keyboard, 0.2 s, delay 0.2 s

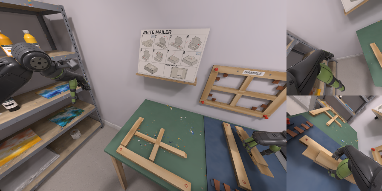R 569 503 256, 0 100 0, -90 0 45, 35, tips 14 21 124, 24 70 125, 6 71 125, -10 41 57, -22 41 51. L -308 252 405, 0 100 1, -5 1 -100, 96, tips 15 12 123, 21 -106 124, 4 -106 125, -13 -107 122, -28 -104 102. Base. Camera 590, 0 54 84, 100 0 0

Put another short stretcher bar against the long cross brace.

R> a44 s8 x15
